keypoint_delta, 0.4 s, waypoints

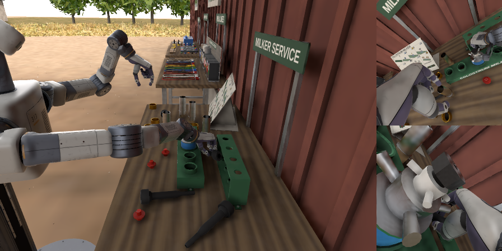R 110 589 946, 35 94 0, 74 -27 62, 12, tips 14 34 123, 24 60 124, 6 61 125, -10 43 56, -22 42 51. L -205 304 1105, 0 100 0, -97 0 -23, 24, tips 15 -20 124, 15 -74 126, 6 -43 74, -10 -41 66, -21 -39 60. Base. Camera 641, 1 43 90, 100 -1 0

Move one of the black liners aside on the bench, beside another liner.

R503511502528491523512492503t505533484i497482492m499484493r500500500l501499500 L500500500t501500500i500500500m500500500r500500500l500500500 B500500500
